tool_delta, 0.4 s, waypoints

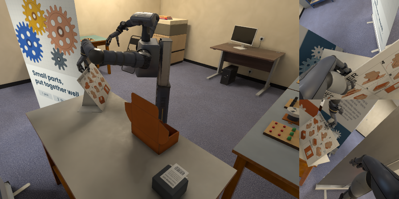R -343 392 1765, -11 99 -9, -79 -14 -60, 96, tips 15 -12 123, 21 106 124, 4 106 126, -12 107 121, -28 101 104. L -487 509 1342, 34 94 1, 94 -34 2, 8, tips 15 -33 125, 21 -56 126, 4 -57 126, -13 -57 122, -28 -62 109. Base. Camera 1559, 1 49 87, 100 -3 0

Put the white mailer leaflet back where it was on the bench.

R500500500t500500500i500499501m500499500r500499500l499503499 L500500500500500500492t500491499i500507499m500506500r500506500l500511500 B500500500
